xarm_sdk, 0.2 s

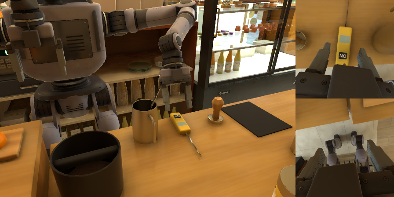R 432 -52 1026, 0 0 -100, 0 -100 0, 94. L 494 325 875, 51 -8 -86, -20 -98 -3, 62. Camera 1041 24 1221, -84 30 -46, 35 94 -3
right.set_servo_cartesian([431.9, -52.3, 1026.2, -180.0, 0.0, -0.1])
right.set_gripper_position(850)
left.set_servo_cartesian([493.6, 325.2, 874.6, -178.2, -31.0, -12.3])
left.set_gripper_position(559)

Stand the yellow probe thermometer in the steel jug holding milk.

right.set_servo_cartesian([432.0, -52.5, 1026.2, -180.0, 0.0, -0.1])
left.set_servo_cartesian([493.9, 326.4, 867.4, -179.5, -33.6, -9.1])
